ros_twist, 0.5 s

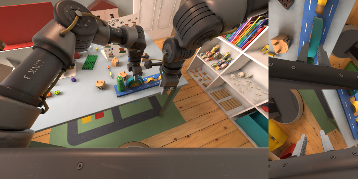R 400 -135 233, 0 0 -100, 100 0 0, 36. L 584 -5 110, 0 0 -100, -94 -33 0, 23. Base. Head 0 55. Camera 122 0 623, 57 0 -82, 0 -100 0

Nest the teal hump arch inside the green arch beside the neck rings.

right_twist: {linear: {x: 0.000, y: 0.000, z: 0.000}, angular: {x: 0.00, y: 0.00, z: 0.00}}
right_gripper: {position: 0.036}
left_twist: {linear: {x: -0.002, y: -0.002, z: -0.041}, angular: {x: 0.02, y: 0.02, z: 0.02}}
left_gripper: {position: 0.000}
cmd_vel: {linear: {x: 0.000, y: 0.000}, angular: {z: 0.000}}
head: {pan: 0.00, tilt: 0.00}
